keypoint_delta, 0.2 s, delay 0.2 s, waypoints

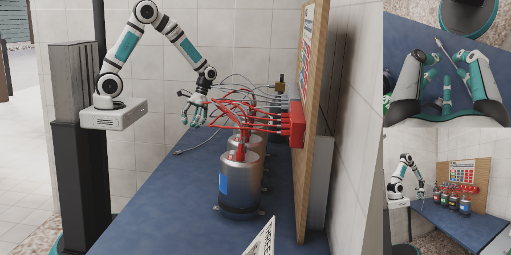R -2 502 1694, -32 90 -29, 70 43 57, 45, tips 0 -31 146, 29 -9 146, 18 25 146, -18 25 147, -29 -9 146. Base. Camera 635, 0 29 96, 100 0 0

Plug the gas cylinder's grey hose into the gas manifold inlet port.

R545533522495493490495501500t500500501i500500500m501500500r500500499l500500500 B500500500
